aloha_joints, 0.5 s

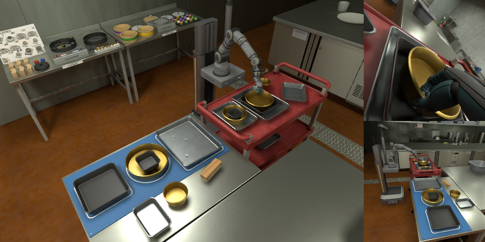R joints 8 21 -2 94 -32 33 49, 577 -126 911, 5 -4 -100, 80 -59 6, 0, tips 13 28 106, 17 38 98, 4 38 96. Torso joints 435. Base. Camera 1515 -1404 1990, -63 41 -66, 58 81 -5
[0.137, 0.359, -0.027, 1.635, -0.559, 0.574, 0.859, 0.00, 0.013, 0.028, 0.106, 0.017, 0.038, 0.098, 0.004, 0.038, 0.096, 0.435, 0.000, 0.000, 0.000]

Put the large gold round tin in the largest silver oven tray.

[0.154, 0.268, 0.006, 1.464, -0.477, 0.778, 0.717, 0.00, 0.016, 0.061, 0.091, 0.016, 0.027, 0.091, 0.004, 0.026, 0.084, 0.435, 0.000, 0.000, 0.000]
